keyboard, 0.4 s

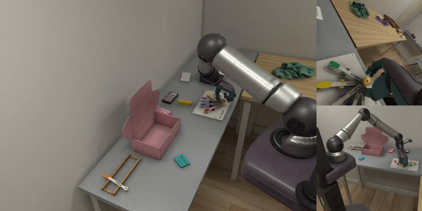R 305 791 1105, -1 100 -1, 100 1 8, 36, tips 15 21 125, 24 72 126, 6 72 125, -10 40 66, -21 39 60. Base. Camera 840, -3 59 81, 100 5 0

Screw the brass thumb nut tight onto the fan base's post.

> d1 w1 q46 x1
